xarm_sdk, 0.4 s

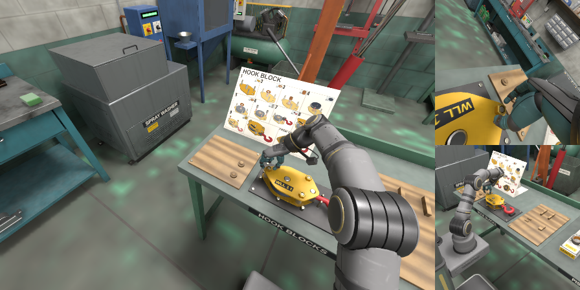R 471 270 65, 0 0 -100, -37 93 0, 16, tips 13 19 104, 13 59 105, 5 36 62. Base. Camera 10 203 589, 61 38 -70, 53 -85 0
arm.set_servo_cartesian([470.7, 270.3, 65.5, -179.9, 0.1, -158.3])
arm.set_gripper_position(170)
arm.move_thumb(12.7, 19.1, 104.2)
arm.move_index(12.7, 59.4, 105.0)
arm.move_middle(4.8, 36.2, 62.0)
base.move(0.0, 0.0, 0.0)

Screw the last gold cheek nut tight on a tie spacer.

arm.set_servo_cartesian([471.0, 269.1, 62.8, -180.3, 0.0, -147.8])
arm.set_gripper_position(165)
arm.move_thumb(12.8, 19.0, 104.1)
arm.move_index(12.5, 59.3, 105.0)
arm.move_middle(4.7, 36.3, 62.2)
base.move(0.1, -0.1, 0.0)
